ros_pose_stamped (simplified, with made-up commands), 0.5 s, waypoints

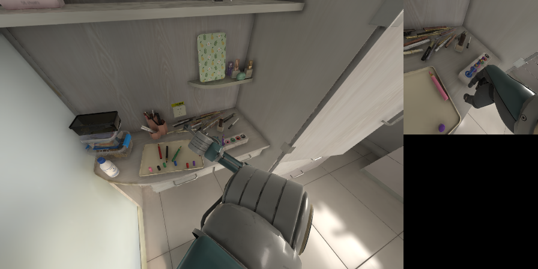R 321 -426 80, 18 -4 -98, -20 -98 0, 8, tips 15 30 124, 15 64 126, 7 43 74, -10 40 66, -22 38 59. Base. Head -53 47. Camera 100 -68 656, 41 -54 -74, -80 -60 0
pose: {position: {x: 0.3213, y: -0.4257, z: 0.0797}, orientation: {x: 0.991, y: -0.098, z: 0.090, w: 0.009}}
gripper: {position: 0.0081}
thumb: {thumb_x: 0.0152, thumb_y: 0.0302, thumb_z: 0.1245}
index: {index_x: 0.0152, index_y: 0.0637, index_z: 0.1255}
middle: {middle_x: 0.0066, middle_y: 0.0431, middle_z: 0.0738}
ring: {ring_x: -0.0095, ring_y: 0.0403, ring_z: 0.0659}
little: {little_x: -0.0215, little_y: 0.0385, little_z: 0.0594}
base: {forward: 0.0000, left: 0.0000, turn_left: 0.000}
head: {pan: -0.924, tilt: 0.825}

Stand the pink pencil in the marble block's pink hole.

pose: {position: {x: 0.4115, y: -0.4467, z: 0.0673}, orientation: {x: 0.961, y: -0.245, z: -0.125, w: -0.030}}
gripper: {position: 0.0077}
thumb: {thumb_x: 0.0152, thumb_y: 0.0303, thumb_z: 0.1245}
index: {index_x: 0.0150, index_y: 0.0635, index_z: 0.1255}
middle: {middle_x: 0.0065, middle_y: 0.0434, middle_z: 0.0733}
ring: {ring_x: -0.0095, ring_y: 0.0404, ring_z: 0.0662}
little: {little_x: -0.0206, little_y: 0.0386, little_z: 0.0594}
base: {forward: -0.0001, left: 0.0000, turn_left: 0.000}
